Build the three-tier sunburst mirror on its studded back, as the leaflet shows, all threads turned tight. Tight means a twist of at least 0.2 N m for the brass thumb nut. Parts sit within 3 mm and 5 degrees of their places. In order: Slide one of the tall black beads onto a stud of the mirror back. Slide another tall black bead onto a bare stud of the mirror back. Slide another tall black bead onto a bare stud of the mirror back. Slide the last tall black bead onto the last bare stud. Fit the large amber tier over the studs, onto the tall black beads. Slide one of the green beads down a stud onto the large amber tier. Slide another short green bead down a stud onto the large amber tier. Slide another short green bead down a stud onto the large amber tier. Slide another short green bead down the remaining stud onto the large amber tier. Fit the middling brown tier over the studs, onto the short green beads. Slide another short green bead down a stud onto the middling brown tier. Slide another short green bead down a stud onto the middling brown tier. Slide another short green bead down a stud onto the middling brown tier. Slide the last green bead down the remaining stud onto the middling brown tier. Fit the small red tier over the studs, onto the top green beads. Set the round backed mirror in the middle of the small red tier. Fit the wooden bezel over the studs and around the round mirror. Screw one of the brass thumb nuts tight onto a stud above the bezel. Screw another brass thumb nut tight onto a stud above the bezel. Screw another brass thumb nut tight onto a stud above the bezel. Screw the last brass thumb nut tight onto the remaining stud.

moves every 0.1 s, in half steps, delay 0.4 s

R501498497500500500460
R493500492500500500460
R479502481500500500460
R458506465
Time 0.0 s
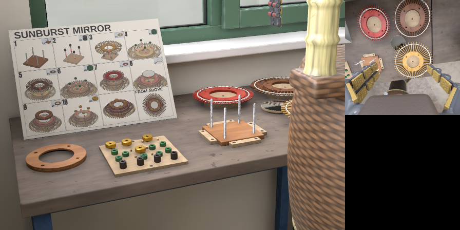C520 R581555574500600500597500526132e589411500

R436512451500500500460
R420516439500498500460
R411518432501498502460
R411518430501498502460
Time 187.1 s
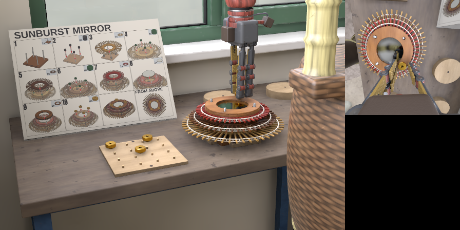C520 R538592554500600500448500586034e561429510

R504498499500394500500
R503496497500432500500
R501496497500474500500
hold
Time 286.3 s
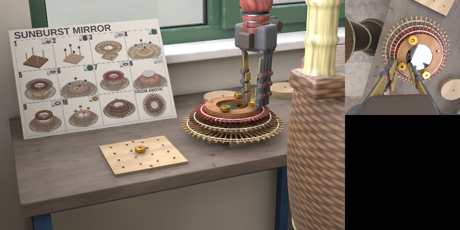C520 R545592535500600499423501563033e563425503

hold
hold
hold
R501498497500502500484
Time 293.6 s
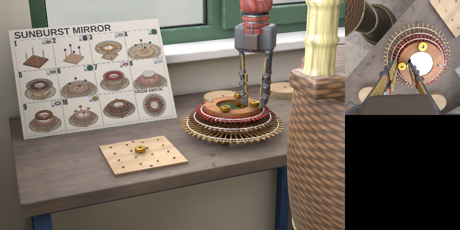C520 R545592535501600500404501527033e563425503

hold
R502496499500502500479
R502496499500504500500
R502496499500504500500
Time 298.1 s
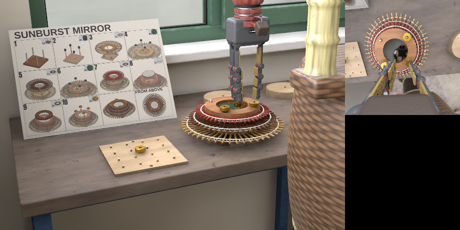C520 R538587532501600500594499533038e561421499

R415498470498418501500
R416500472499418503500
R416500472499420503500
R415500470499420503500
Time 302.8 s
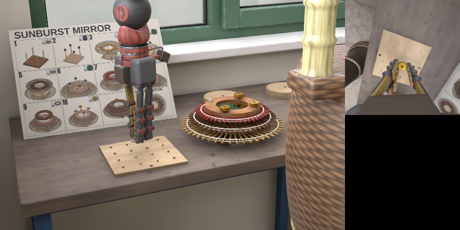C520 R475602512500600500432499573023e521440487

R586484565499436498500
R588496567499436498500
R590498566502436499500
R590496566502438499500
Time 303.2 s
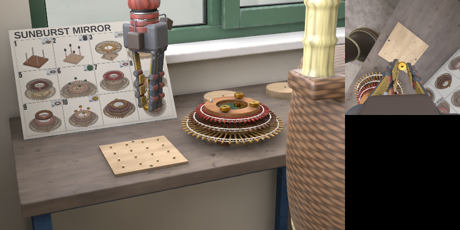C520 R483585518499600500412499548023e533428487

R589498564502442499500
R582502560501454497500
R572510555501468497500
R547520536502484499500
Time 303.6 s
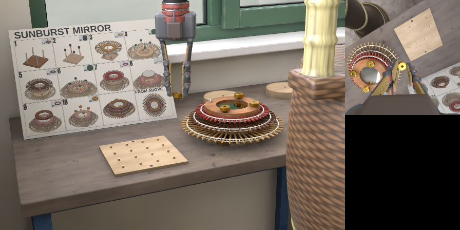C520 R500583532499600499400499504023e543425494

R524528516502494499500
R509520501
hold
hold
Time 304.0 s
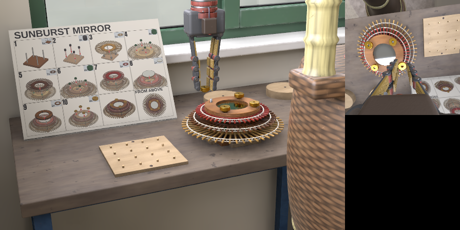C520 R516584544500600499404499471023e551425502

hold
hold
R502498499
R501502497
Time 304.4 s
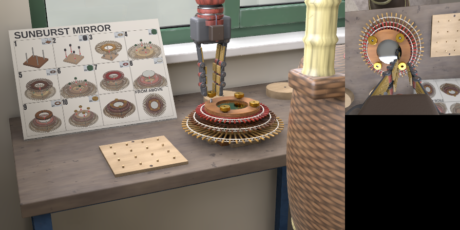C520 R519589547500600500405500468023e551428504

R501504497
R501504497
R502504499
R502506499
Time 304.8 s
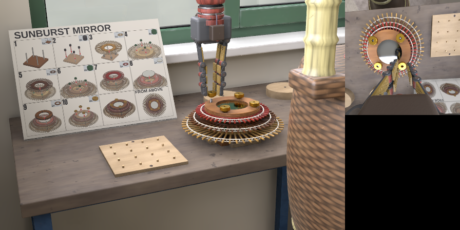C520 R519588546500600500405500468023e551428504

R502506499
R502504499
R502496499
hold
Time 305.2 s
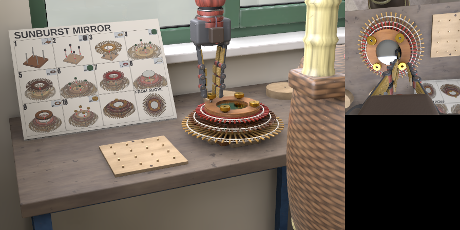C520 R519590546500600500405500468023e551429505

hold
hold
hold
hold
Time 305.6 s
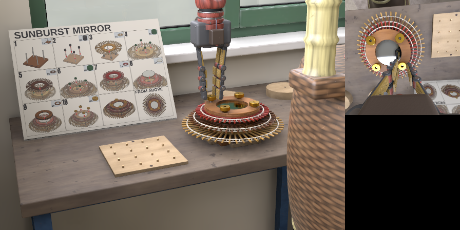C520 R519591546500600500405500468023e550430506

R501496497500516500500
R501498497500538500500
R501498497500568500500
R501498497500594500500
R501498497500608500500
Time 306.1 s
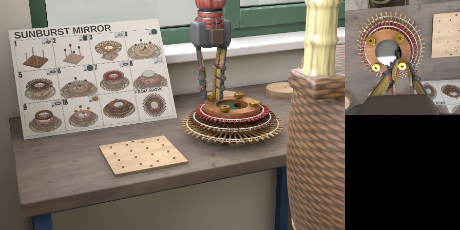C520 R519591546500600500405500469023e550430506

R501498497500610500500
R501498497500610500500
R501498497501610502500
R501498497501612502500
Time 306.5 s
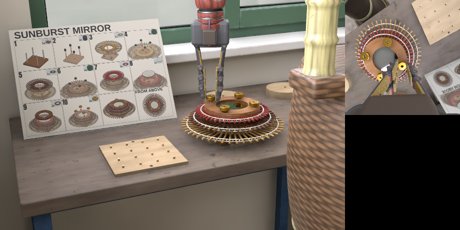C520 R519591546500600500402500522023e550430506

R501498497500612500500
R501498497498610501500
R501498497499610503500
R501498497501610502500
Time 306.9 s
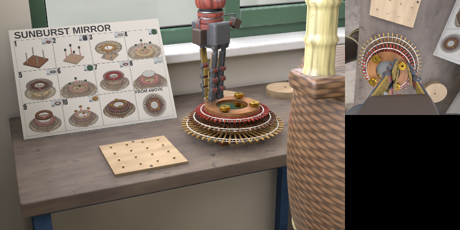C520 R519591547500600501447499585023e550430505

R501498497501610502500
R501498497499612503500
R501498497499612503500
R499498498498610501500
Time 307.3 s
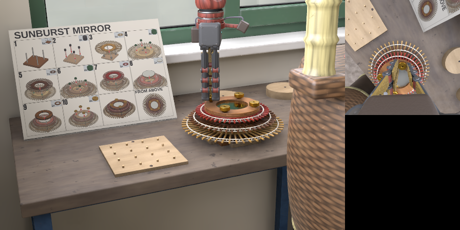C520 R519591547500600500523500597023e550430505

R499498498500610500500
R499498498501610502500
R499498498501612502500
R499498498501612502500
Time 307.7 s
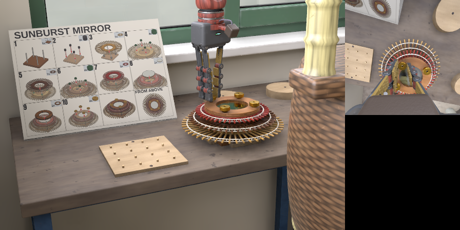C520 R519591546500600500586500552023e550430505

R499498498501610502500
R499498498501610502500
R499498498501610502500
R500498500501610502500
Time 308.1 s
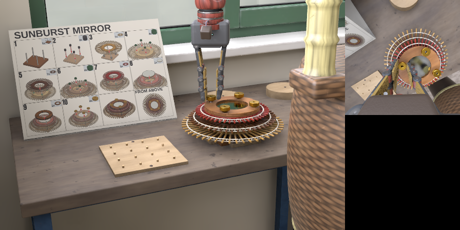C520 R519591546501600500597499475023e550430506

R500498500501612502500
R500498500501612502500
R500498500503610501500
R500498500503610501500
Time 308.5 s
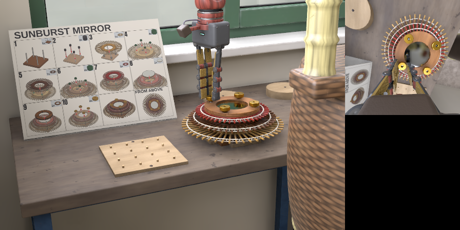C520 R519591546501600500551499414023e550430506

R500498500501604502500
R502496499501568502500
hold
hold
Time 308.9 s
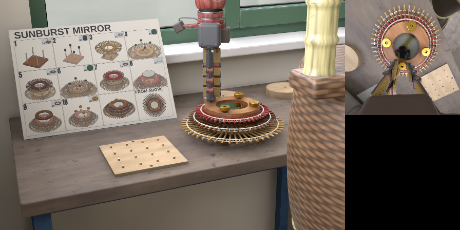C520 R519591546500600500474500403023e550430506

R502496499500500500500
hold
hold
R502498499500498500510
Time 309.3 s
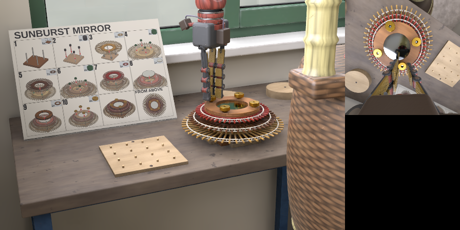C520 R519591546500600500439500421023e550430505

R502498499500490500500
R502498499500454500500
R502498499500414500500
R502498499501390502500
R503496497500386500500
R503496497500386500500
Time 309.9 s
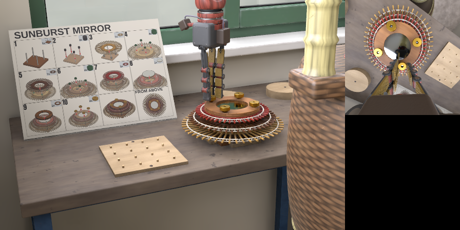C520 R519591546500600500441500419023e550430506

R503496497500386500500
R503496497500386500500
R504496499500386500500
R502498499500386500500
